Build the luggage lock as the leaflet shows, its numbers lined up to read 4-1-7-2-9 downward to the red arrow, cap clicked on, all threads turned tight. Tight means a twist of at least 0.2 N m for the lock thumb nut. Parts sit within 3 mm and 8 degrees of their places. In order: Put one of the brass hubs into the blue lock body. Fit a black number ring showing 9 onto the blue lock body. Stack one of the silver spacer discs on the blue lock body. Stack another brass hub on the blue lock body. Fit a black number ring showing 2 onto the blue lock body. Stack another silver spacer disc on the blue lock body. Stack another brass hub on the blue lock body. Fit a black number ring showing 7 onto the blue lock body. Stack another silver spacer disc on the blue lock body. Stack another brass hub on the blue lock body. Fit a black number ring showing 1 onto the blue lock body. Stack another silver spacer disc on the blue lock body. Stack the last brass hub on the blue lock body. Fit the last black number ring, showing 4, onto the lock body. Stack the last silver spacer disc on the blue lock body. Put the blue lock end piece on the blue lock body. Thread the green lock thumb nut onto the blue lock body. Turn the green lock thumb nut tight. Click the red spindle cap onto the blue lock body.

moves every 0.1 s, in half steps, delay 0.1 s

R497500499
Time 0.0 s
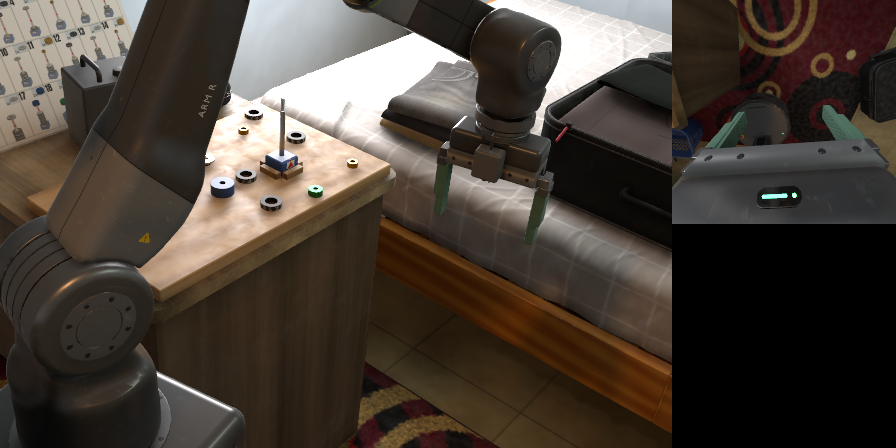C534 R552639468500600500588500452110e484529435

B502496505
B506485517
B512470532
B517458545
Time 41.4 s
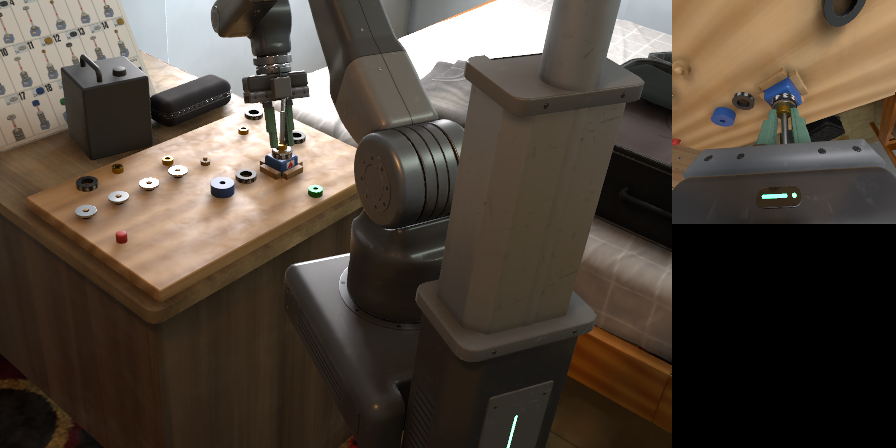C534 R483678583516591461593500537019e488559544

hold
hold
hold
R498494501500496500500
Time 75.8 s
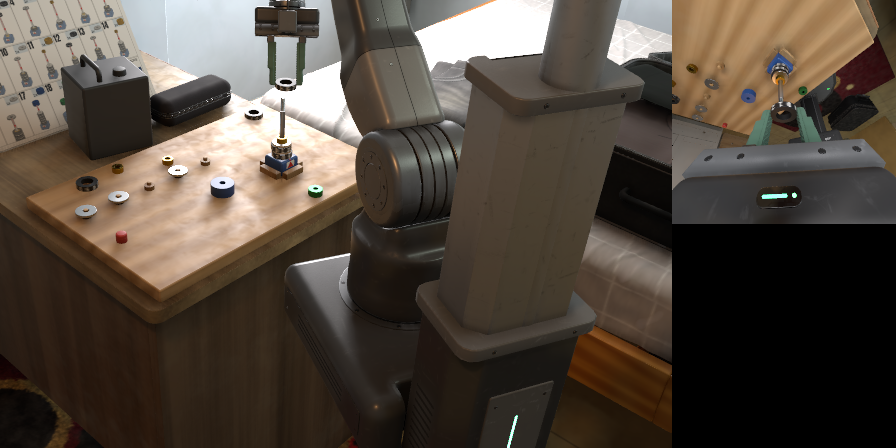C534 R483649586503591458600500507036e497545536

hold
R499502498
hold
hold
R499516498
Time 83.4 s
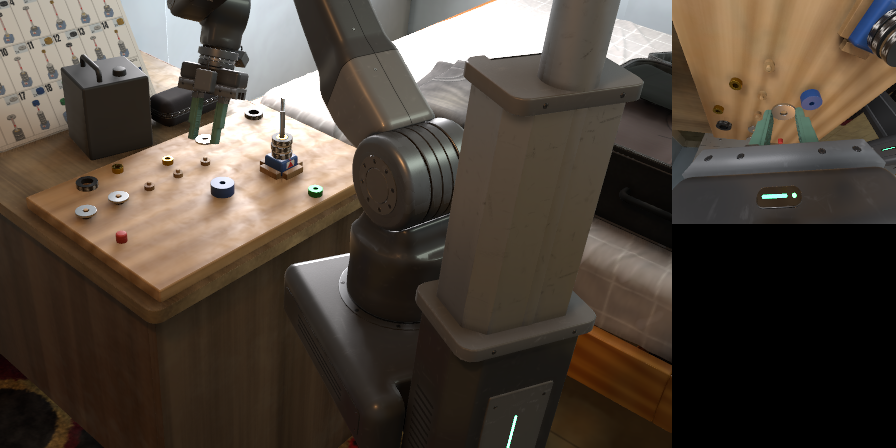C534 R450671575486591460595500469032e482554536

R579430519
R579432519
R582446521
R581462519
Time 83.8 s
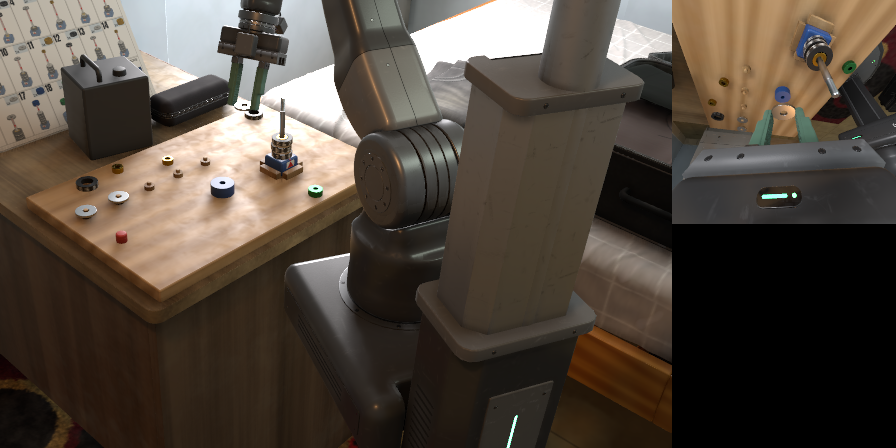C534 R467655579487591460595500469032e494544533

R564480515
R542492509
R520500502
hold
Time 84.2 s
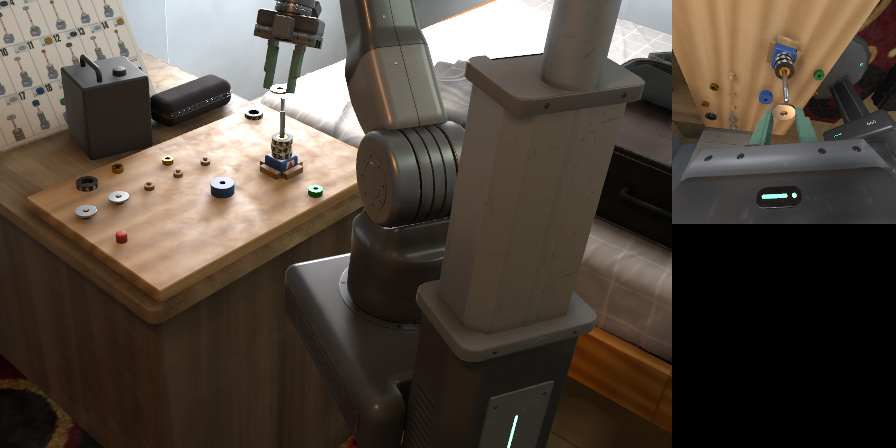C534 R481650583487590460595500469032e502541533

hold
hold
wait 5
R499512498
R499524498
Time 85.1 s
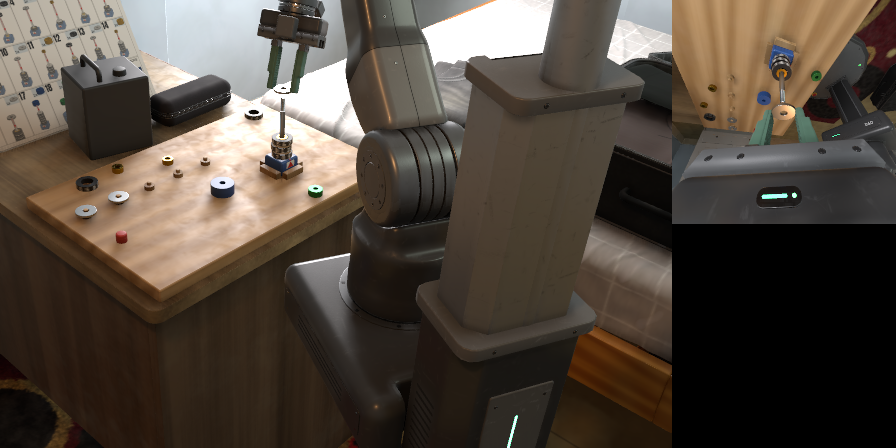C534 R482650583487591460595500469032e502541533

R499530498
R499530498
R499546498
R499562498
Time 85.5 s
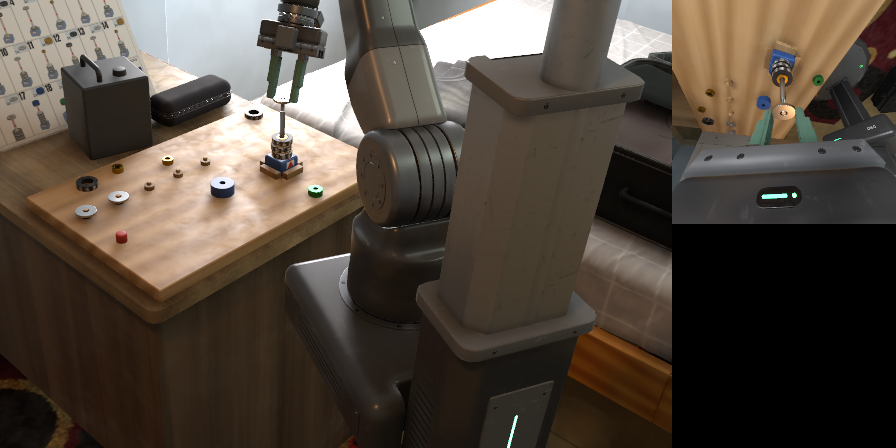C534 R482655583487590459595500469032e501544536

R499568498
R501562497
R501544497
R500526500
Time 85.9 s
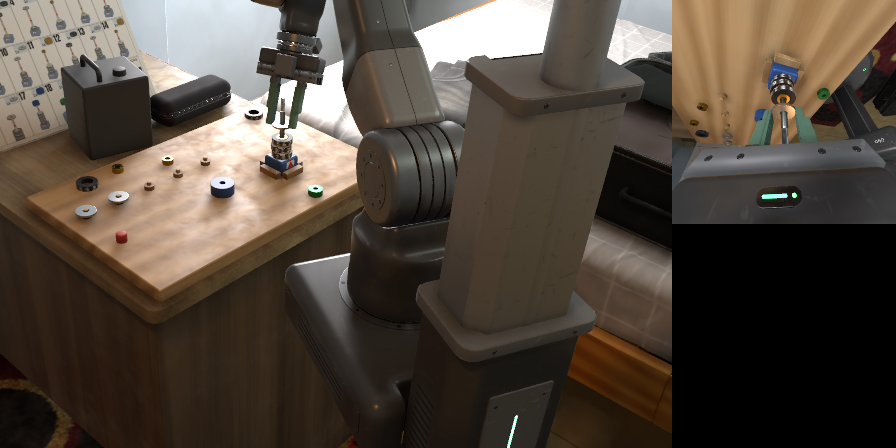C534 R482670583487590459595500469032e498551543

R499512498
R499504498
hold
hold
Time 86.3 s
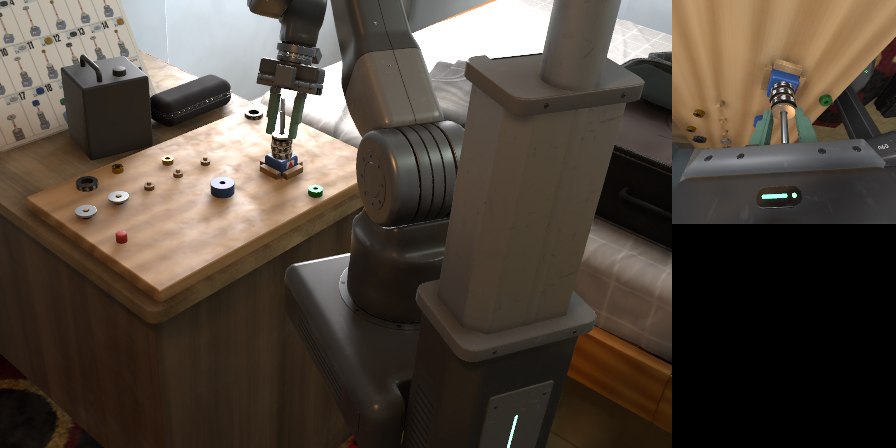C534 R482672583487591460595500469032e498552543

R501500497500500500515
hold
hold
R499502498
R502494504
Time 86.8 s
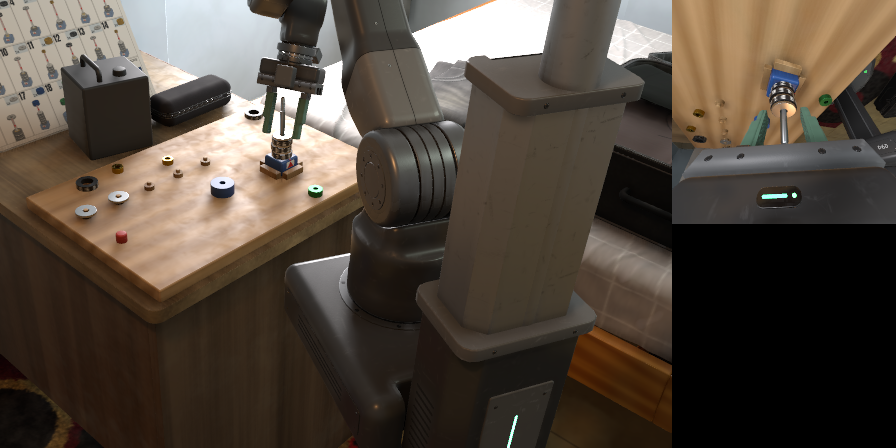C534 R482672583487590459595500469047e498552543

R504478516
R511468539
R517472569
R495490567500506500500
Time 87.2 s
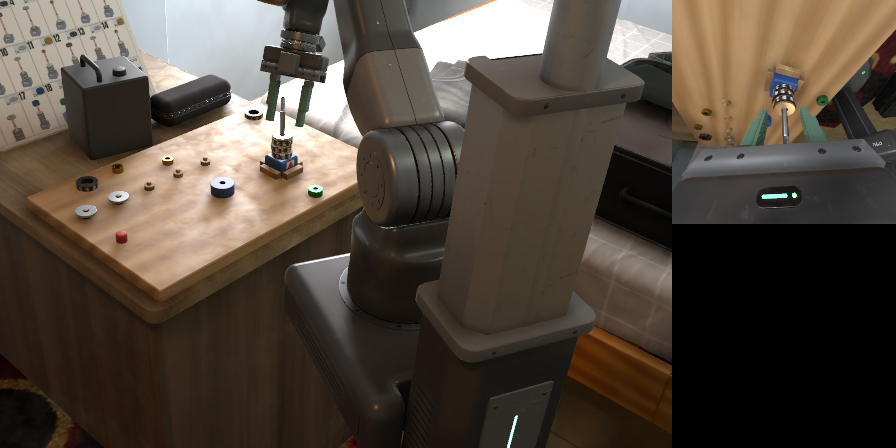C534 R484667589487591460595500469047e499552544

R449510534500512500500
R412522497502516499500
R400528476502518499500
R399530470500518500500
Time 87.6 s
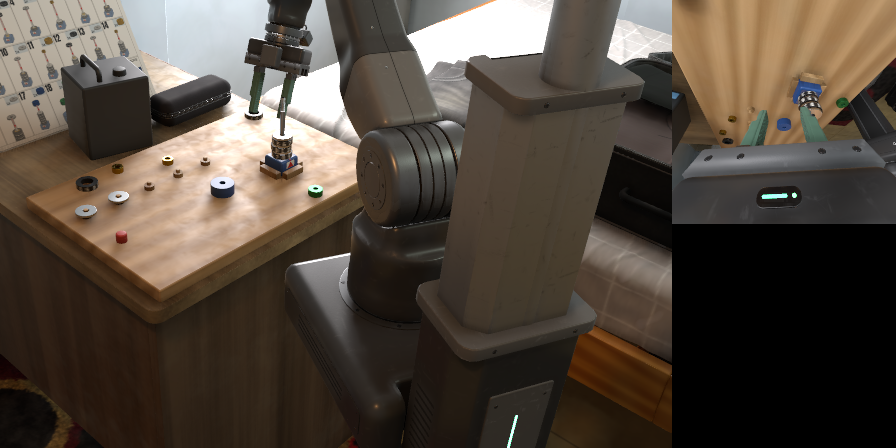C534 R472669595484591461592499460047e496558547

R398532468501518502500
R398532468501518502500
R400530467500518500500
R404530470500518500500
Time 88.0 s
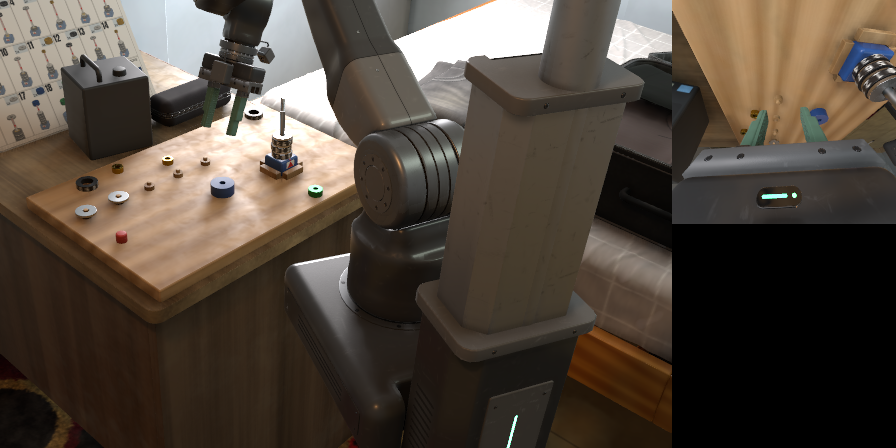C534 R450676589479591463586500448047e485561544

R408530471501516502500
R423524475501514502500
R445516482501510502500
R470510491501506502500
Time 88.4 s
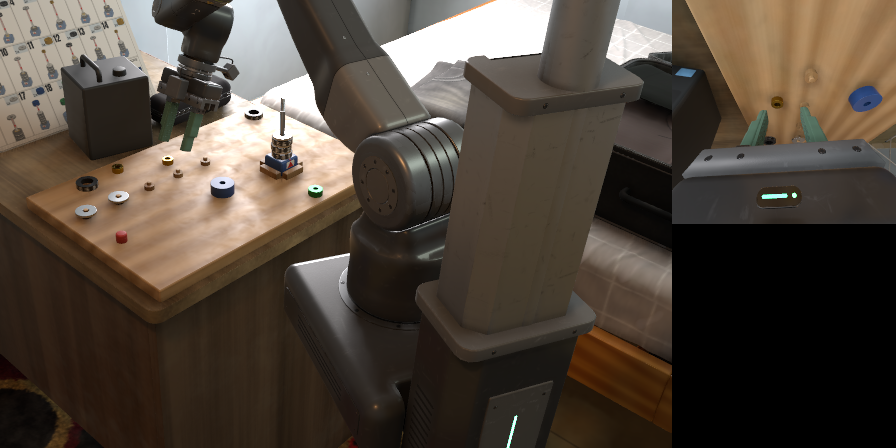C534 R431681584475591466579499439047e475565541

R490504496
hold
hold
hold
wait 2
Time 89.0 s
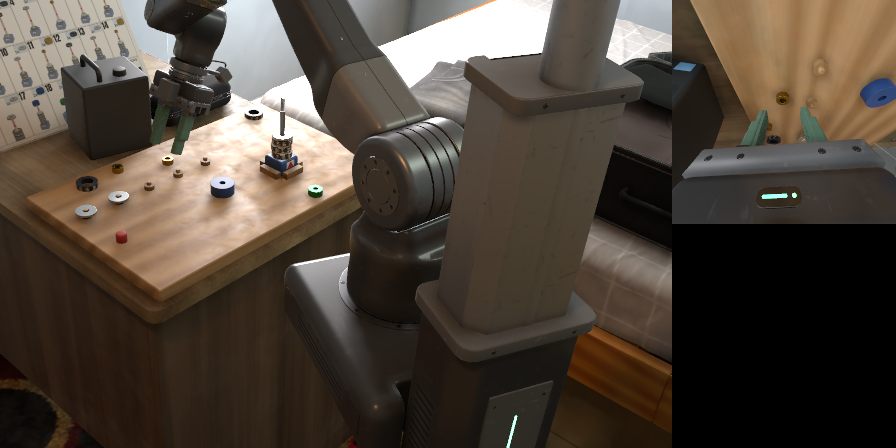C534 R429682583473590467578500438047e473566541

R500518500500500500489
R500534500
R500536500
R501526497
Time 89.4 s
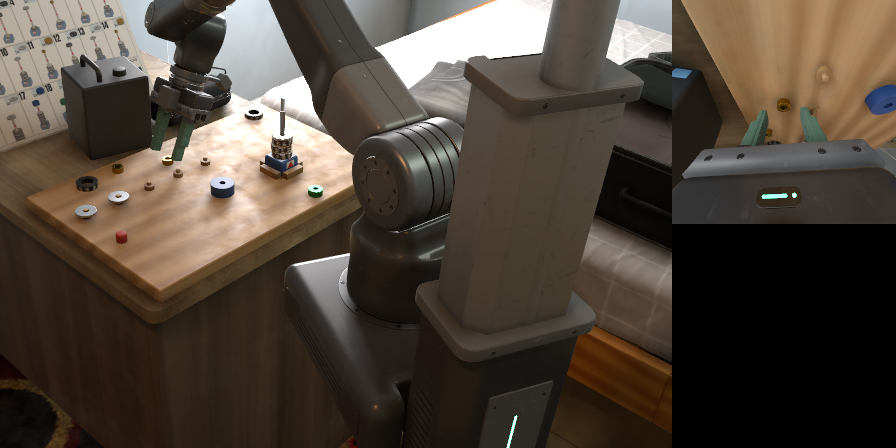C534 R429687583474590466578500438047e472568542

R501514497
R501506497
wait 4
R502502499500500500465
hold
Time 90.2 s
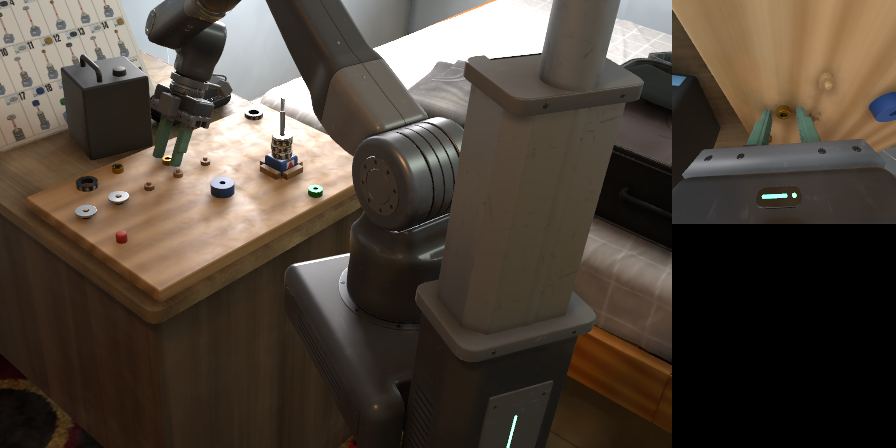C534 R429689583474590467578500438036e471570543

hold
R499500498
hold
hold
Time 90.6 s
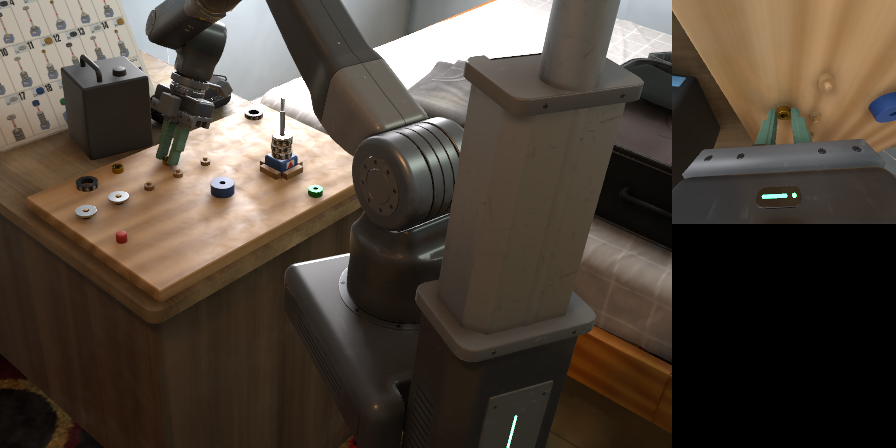C534 R429689583474590466578500438020e471571543

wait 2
R502492499
R502478499
R514464498502498499500
R538456497500492500500
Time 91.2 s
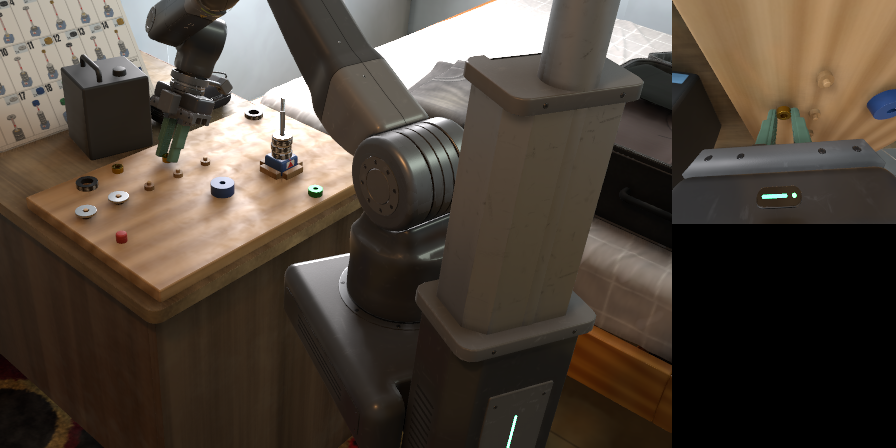C534 R429687583473590467578500438020e472569542

R558448500500488500500
R572440501500486500500
R576434501499484498500
R578434500499484498500
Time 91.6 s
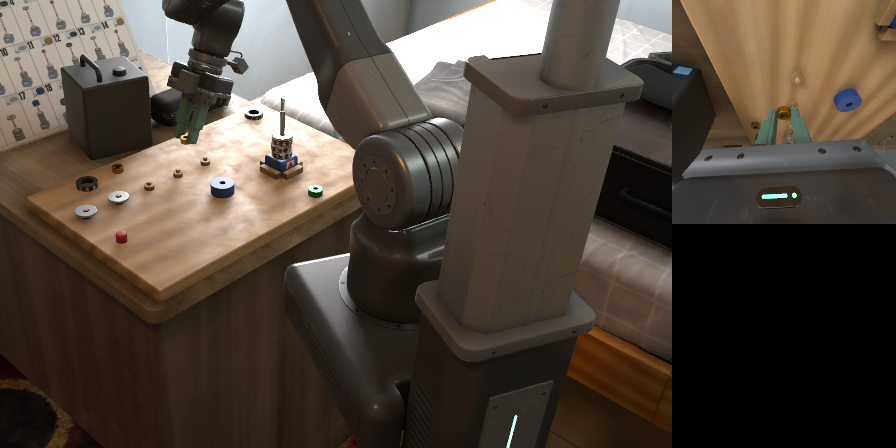C534 R440676583476591465583501444020e479560540

R577436499500484500500
R577436499500484500500
R578436500499484498500
R580438500499484498500
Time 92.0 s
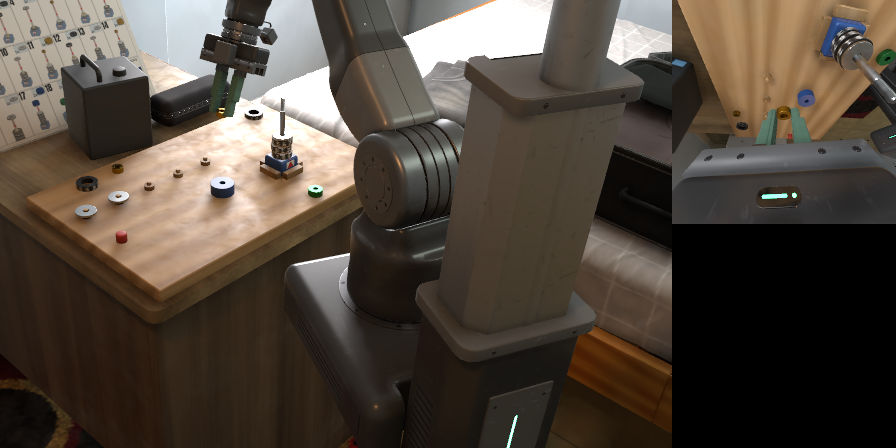C534 R457661583480591463589501454020e490549537

R582450501500484500500
R584464500500486500500
R573480498499488498500
R551492498499492498500
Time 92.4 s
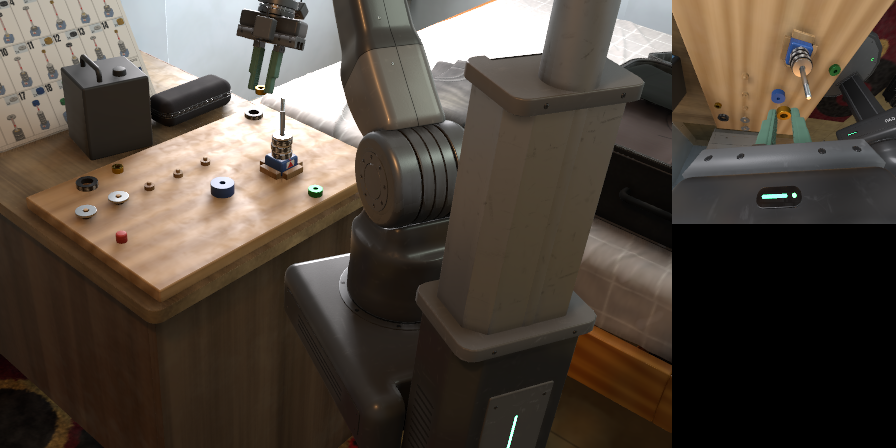C534 R477650583485591461594501465020e501542533

R528500499499494498500
R510500498
hold
hold
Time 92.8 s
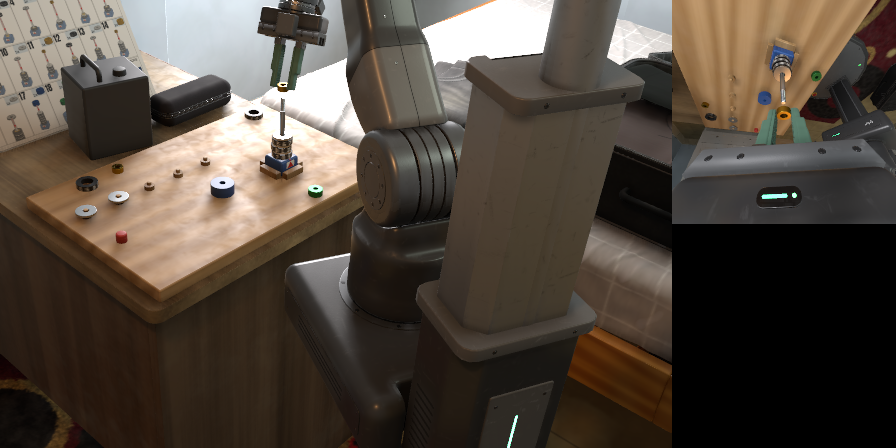C534 R482649583487591460595500469020e502541533

R499502498
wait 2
R499512498
R501524497
R501530497
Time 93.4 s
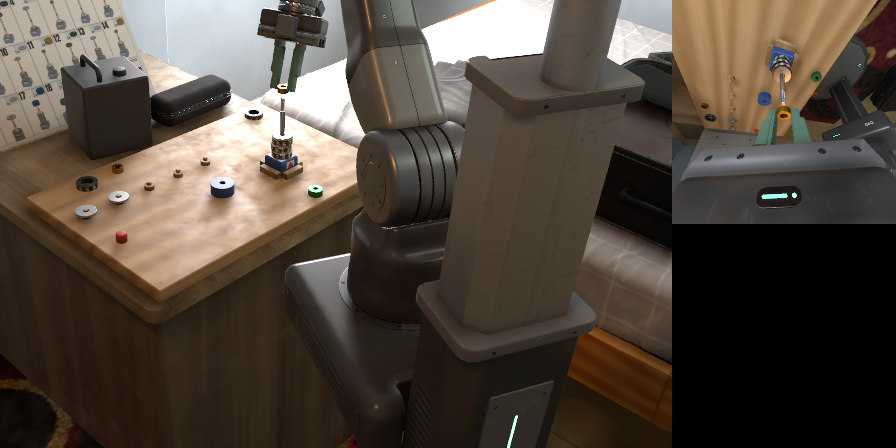C534 R482651583487591460595499469020e502542534

R500530500
R500544500
R499560498
R499566498
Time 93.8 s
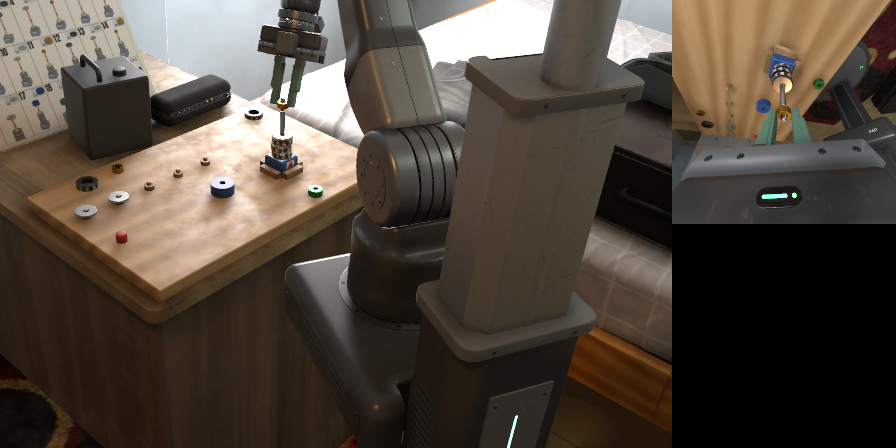C534 R482659583487591459595499469020e501545537

R501560497
R501544497
R499526498
R499512498
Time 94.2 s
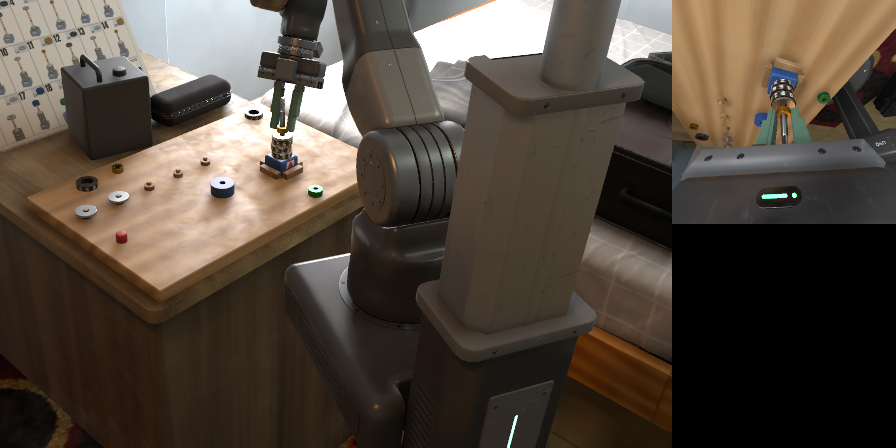C534 R482670583487590459595500469020e499551542

hold
hold
R499500498500500500532
hold
hold
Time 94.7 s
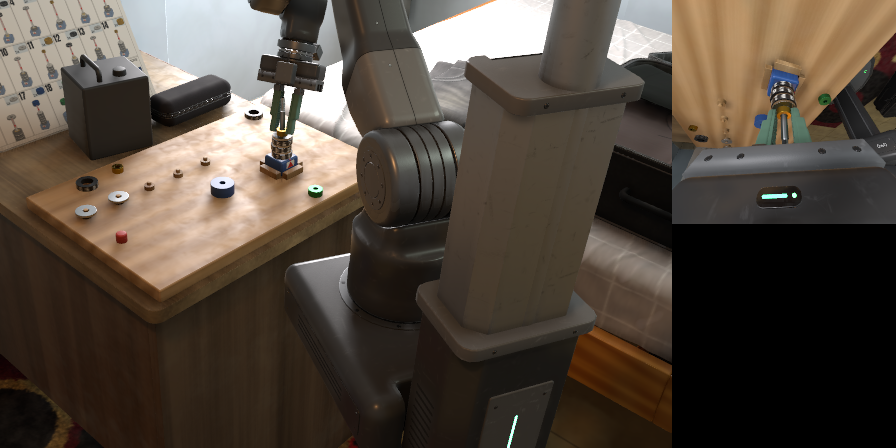C534 R482671583487591460595500469020e498552543

hold
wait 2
R501498497
R501478497500496500500
R499454498500490500500
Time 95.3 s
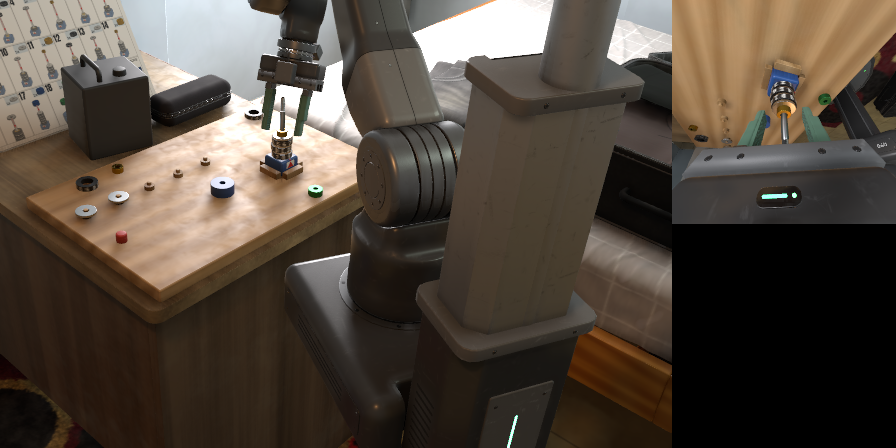C534 R482671583487591460595500469052e498552543

R499426498501474502500
R494408496500458500500
R469418489500448500500
R442442480500444500500
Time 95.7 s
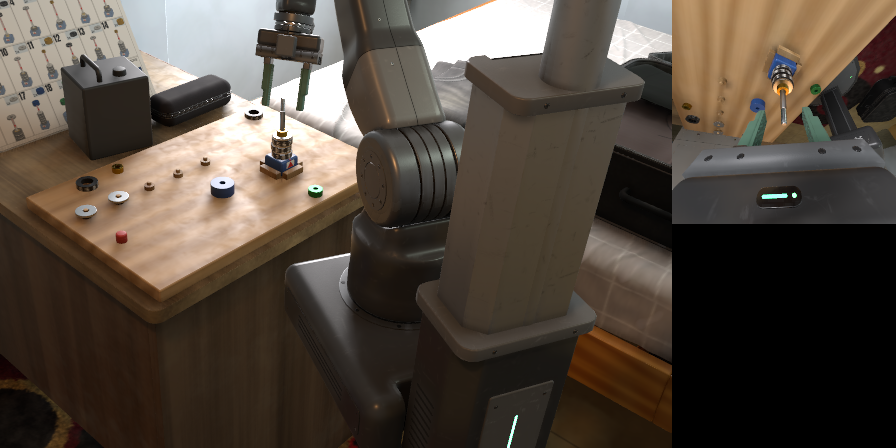C534 R481653583496591458600500491052e497544535

R418470475500446500500
R404492470499450498500
R398502468499452498500
R398502468500452500500
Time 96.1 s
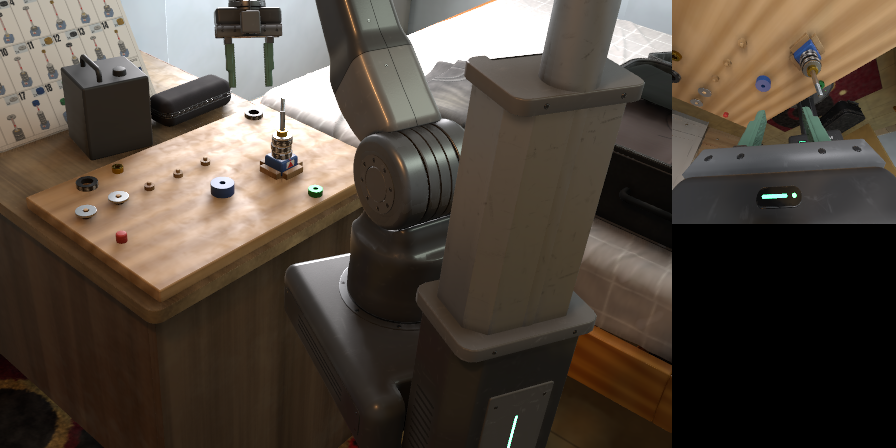C534 R466648579511591459597500526052e487545530

R398502468501452502500
R398502468501452502500
R400502467500452500500
R400502467500452500500
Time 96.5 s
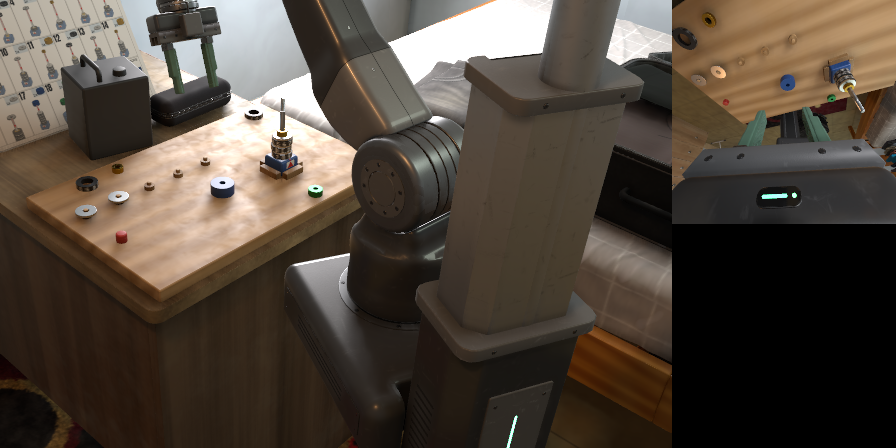C534 R443648573525591466581500559052e472550525

R398502468500450500500
R398502468500450500500
R398506468498450501500
R404512470499450503500
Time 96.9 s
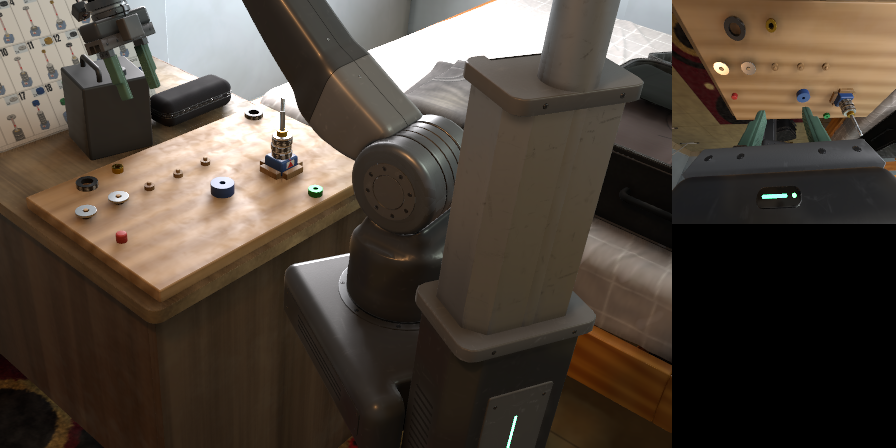C534 R421648566536590477554499584052e458559518

R416532474501446502500
R433554480501442502500
R460582486500442500500
R482600494500446500500
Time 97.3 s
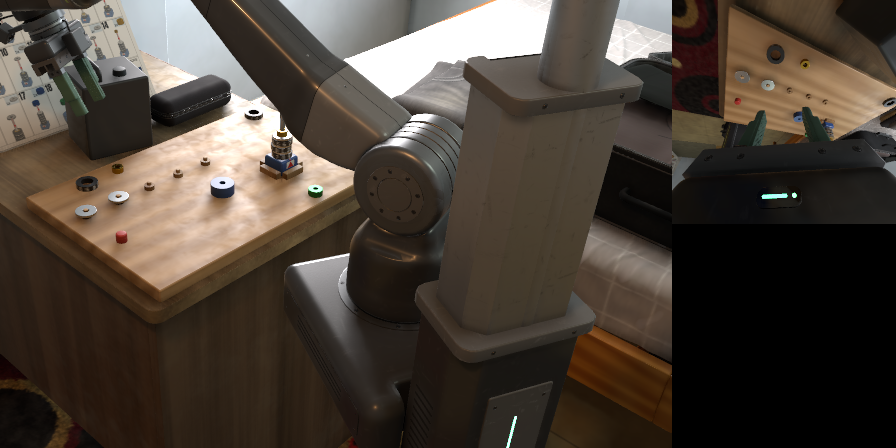C534 R402654561542590493516500599052e445570511

R495606498501450502500
R500598500501454502500
R504574498501466502500
R504550498501478502500
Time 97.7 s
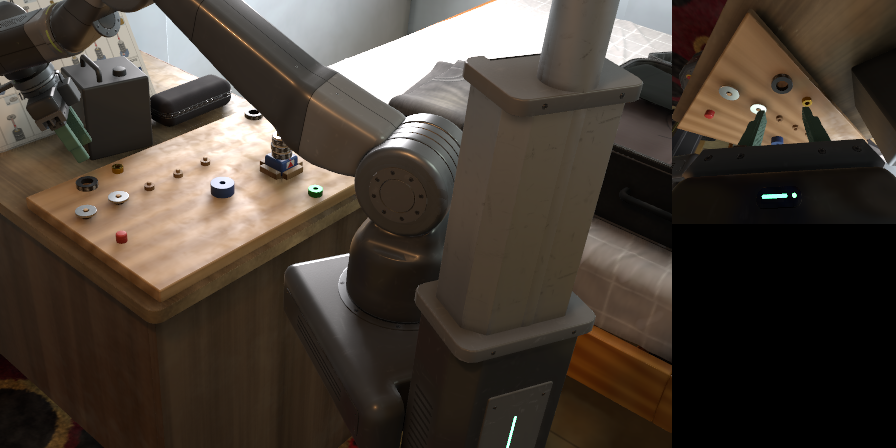C534 R400678560542590510475501597052e439579508

R502524499501488502500
hold
hold
hold
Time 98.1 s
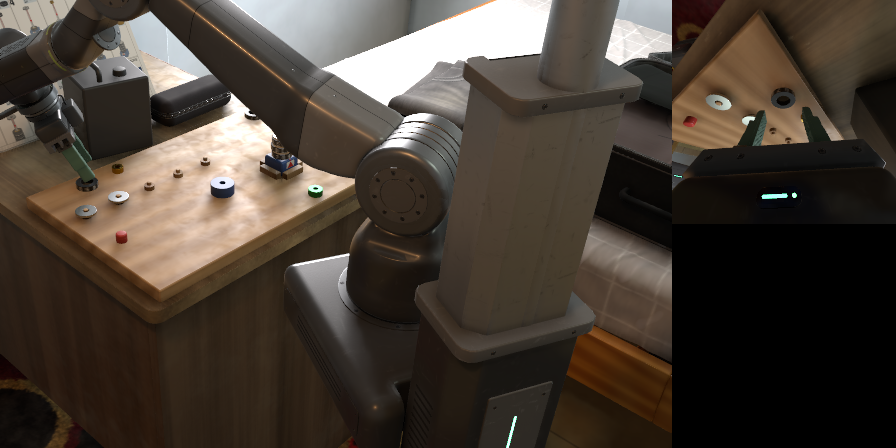C534 R400682560540591514468500595052e438579508

hold
hold
hold
R503500503
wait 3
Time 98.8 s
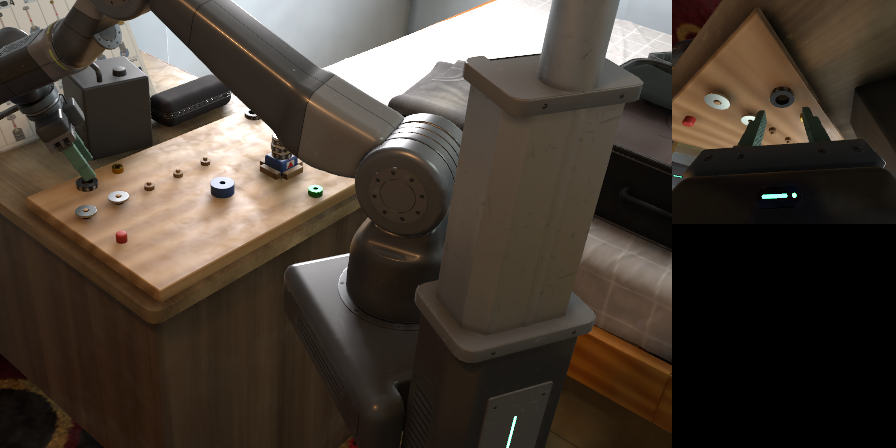C534 R400682561540591514468500595052e438579508

R502518499
R501532497
R501536497
R502526499
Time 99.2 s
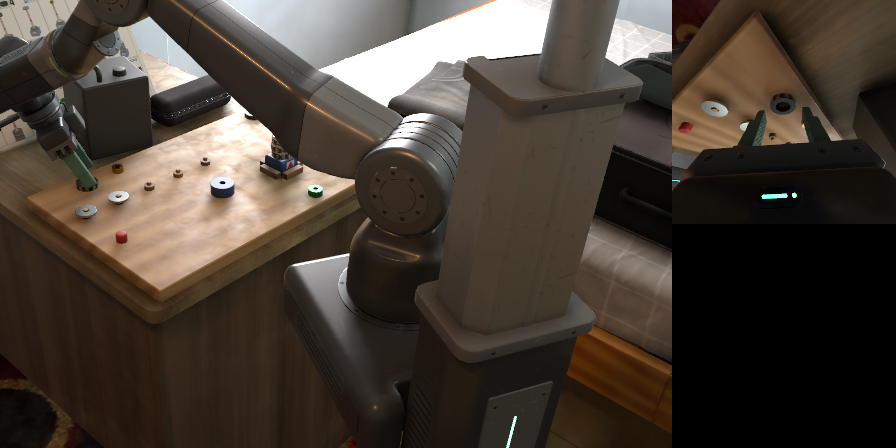C534 R400686561540591514468500595052e437581508

hold
R503504501
hold
hold
R502500499500500500460
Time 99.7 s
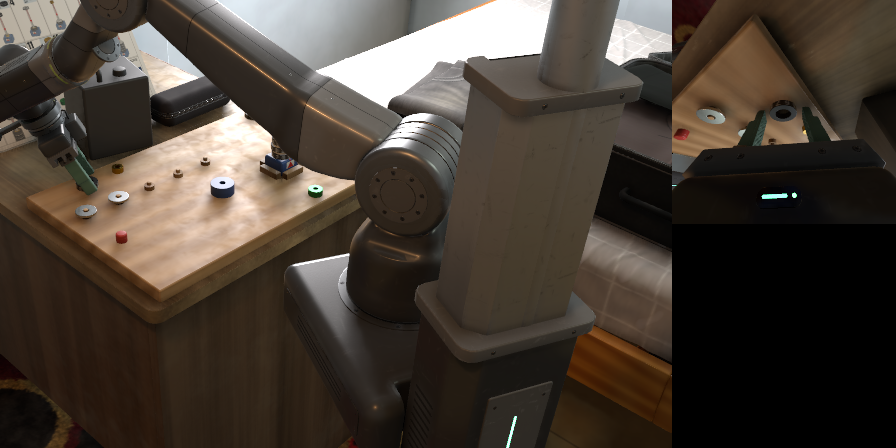C534 R400689561540591514468500595052e437583509

R500500500500500500460
R500502500500500500460
R502502499
R502500499500500500460
R502500499500500500490
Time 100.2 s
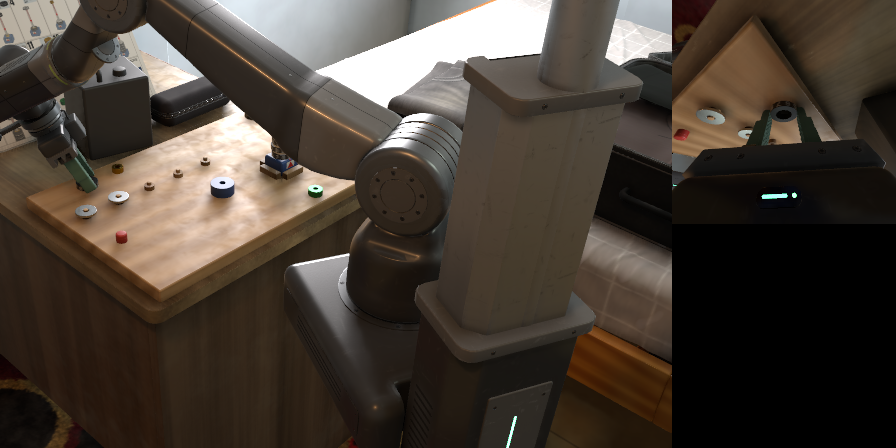C534 R400689561540590514468500595036e437584509

R502498499500500500490
R502484499501500502490
R502464499
R502440499500500500500
R502420499
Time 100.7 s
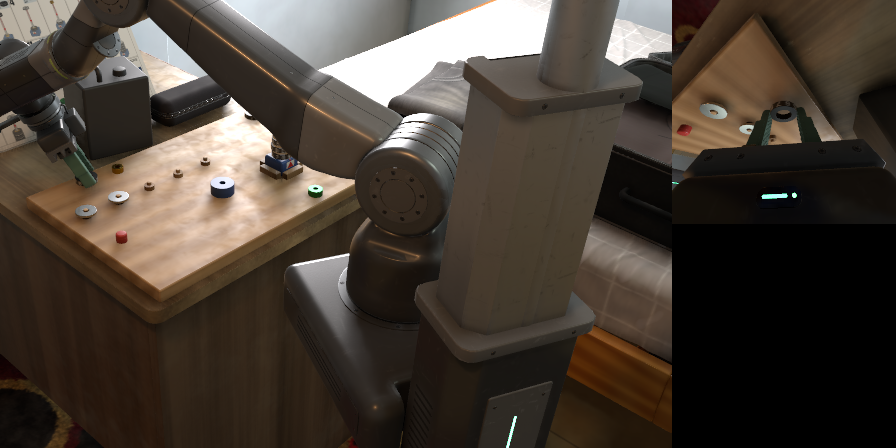C534 R400685561540591514468500595036e438581508

R502402499
R504394500
R512394502500502500500
R524400505500506500500
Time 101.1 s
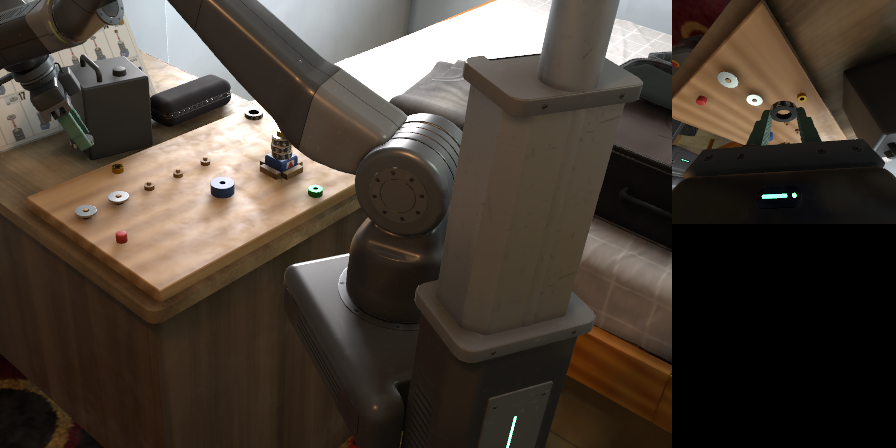C534 R400662561540591514468500595036e444567505

R554428515499512498500
R586462525499520498500
R604486531500524500500
R607496530500524500500
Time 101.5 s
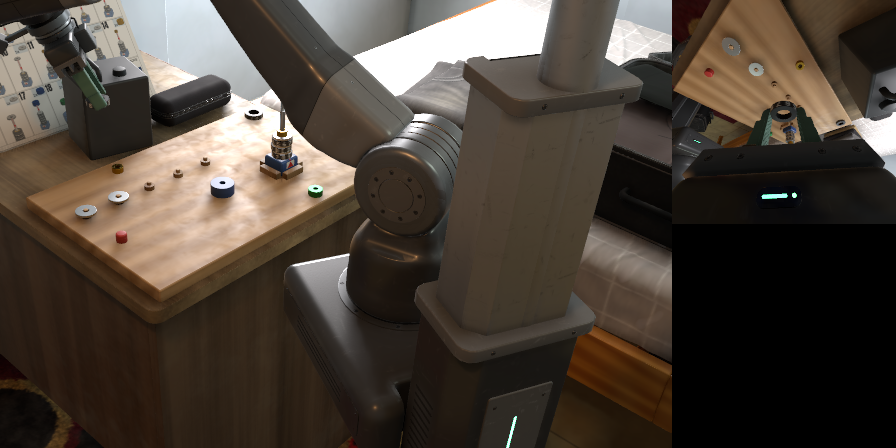C534 R411650564541591510476500597036e452558507

R607500530500524500500
R605500530500524500500
R605500530500524500500
R605500530500524500500
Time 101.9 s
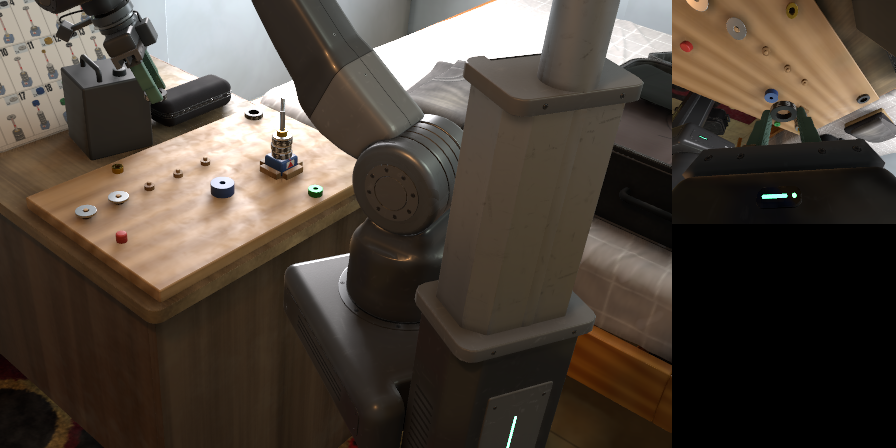C534 R433649570542591502494500600036e463549512

R607500530499524498500
R605500530501524497500
R605502530502524499500
R605500528500524500500
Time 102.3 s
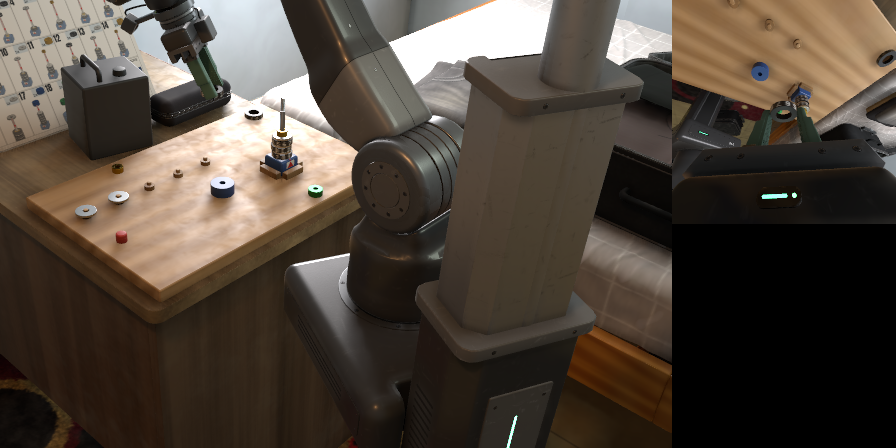C534 R456649577542591495512500599036e474544518

R600500528500522500500
R590500526500520500500
R570502519499516498500
R546502512501512497500
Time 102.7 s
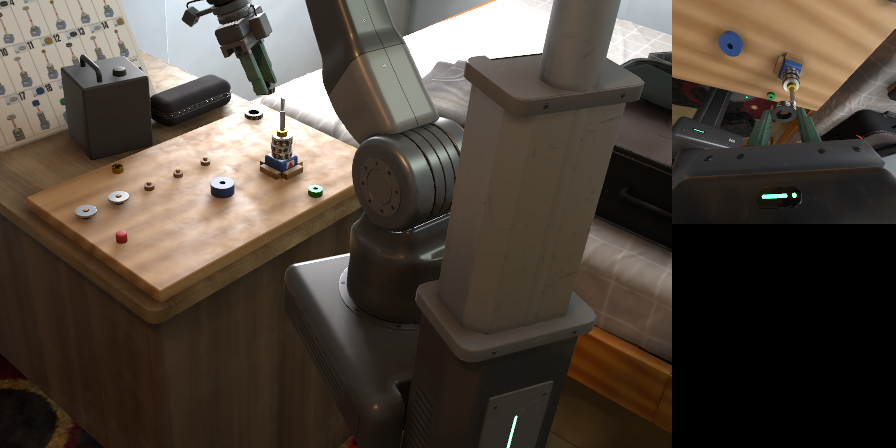C534 R478649582540591488529500596036e485541523

R521500504
R506500500
hold
hold
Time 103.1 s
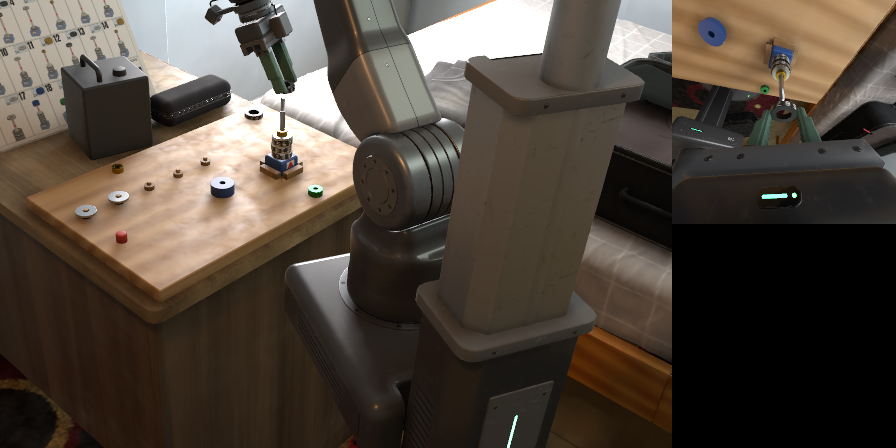C534 R484649584540590486534500594036e488541525

hold
hold
hold
R498502496
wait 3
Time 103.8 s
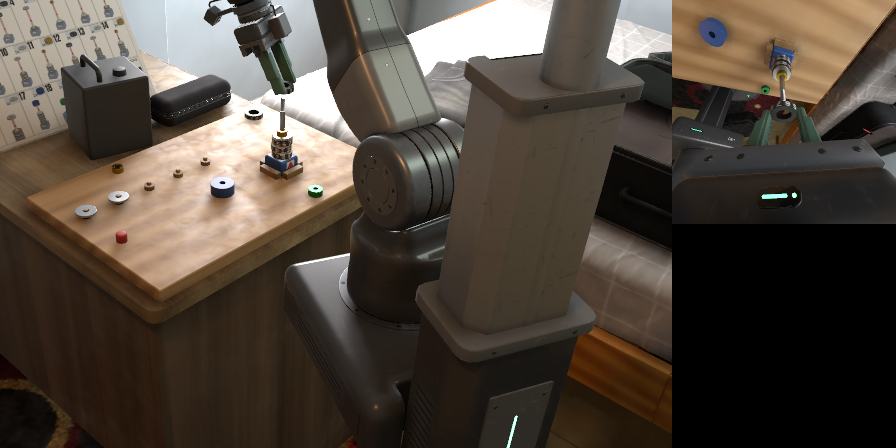C534 R484649584540590486534500594036e488541525

R502514499
R503532497
R501554497
R501566497
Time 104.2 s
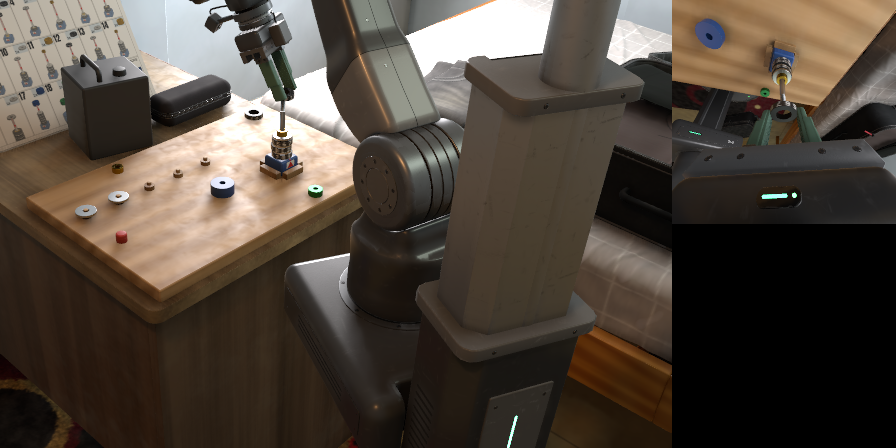C534 R484654584540590486534500594036e487542526

R500566500
R500558500501500502500
R501542497
R501528497
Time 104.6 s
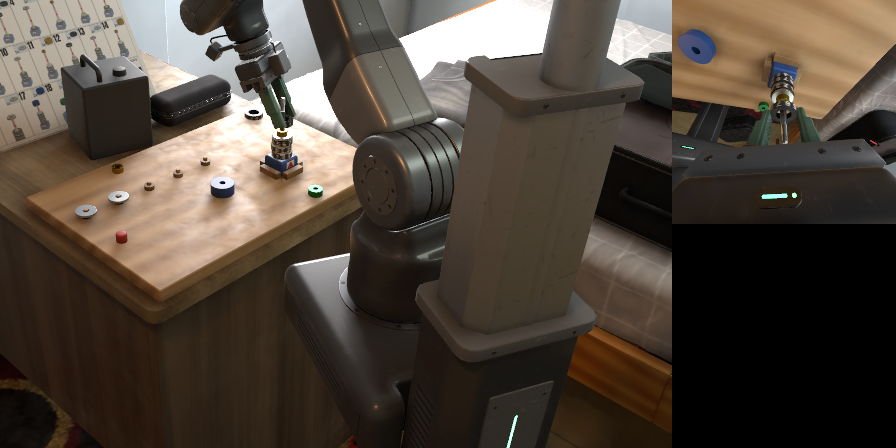C534 R484667584540590486534500594036e483549532

R499520498
R499516498
R501510497
hold
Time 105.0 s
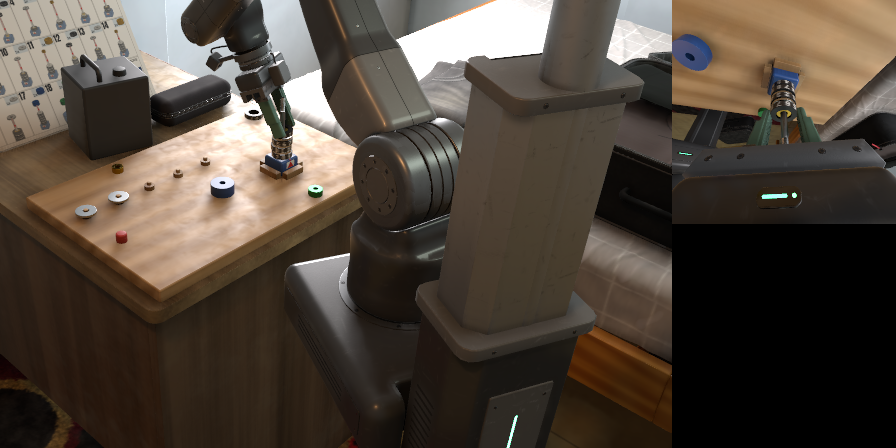C534 R484671584540591486534500594036e482551534

hold
hold
R500502500500500500514
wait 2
R501500497
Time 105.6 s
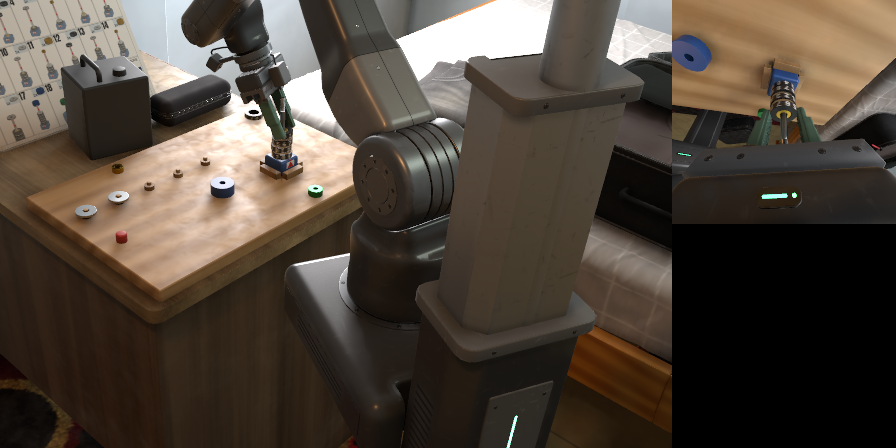C534 R484671584540591486534500594036e482551534

hold
hold
R496492500
R488476503500504500500
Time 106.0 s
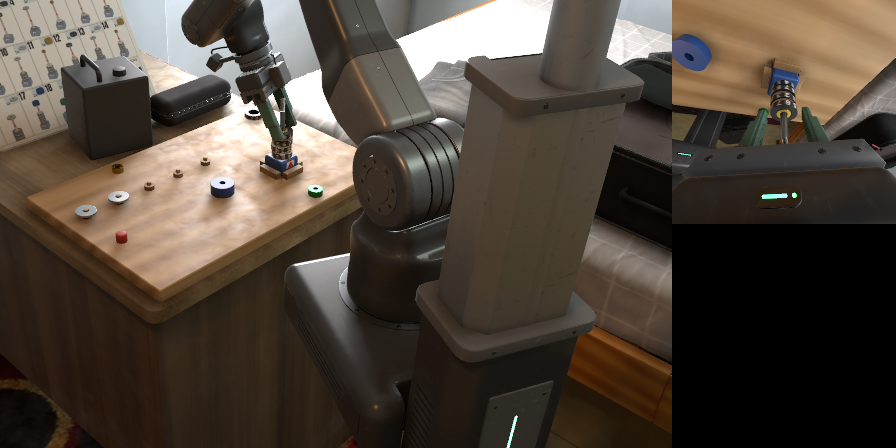C534 R484671584540591486534500594050e482551534

R466468505500510500500
R436474507500520500500
R415490494500526500500
R412508469500528500500
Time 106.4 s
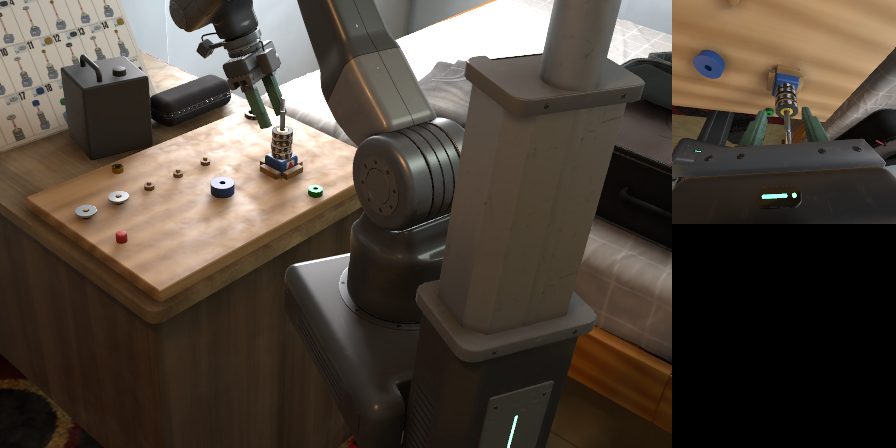C534 R476665585539591483541500591050e480551533

R413518447500528500500
R417524439500528500500
R419526438500526500500
R419528438499526503500
